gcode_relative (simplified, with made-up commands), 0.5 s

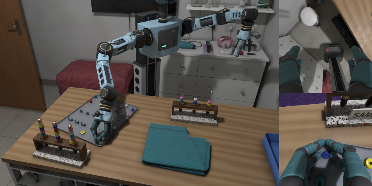R 429 -767 881, 35 -55 -76, -84 -54 0, 0, tips 19 -8 131, 19 7 131, -19 17 131, -19 -18 132. L 562 184 1140, 0 0 -100, 0 -100 0, 112, tips 19 66 131, 19 -66 131, -19 -66 131, -19 66 131. Base. Camera 1225 -1138 1657, -67 53 -52, 62 78 0

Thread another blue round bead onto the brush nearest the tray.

T1 G91 G1 X5.9 Y25.6 Z36.1 A0.4 B0.5 C2.0 S0.0
T1 M100 (thumb) 0.0 0.0 -1.6
T1 M100 (index) 0.0 -1.8 -2.5
T1 M100 (middle) 0.0 -5.5 -2.4
T1 M100 (ring) 0.0 6.5 -1.7
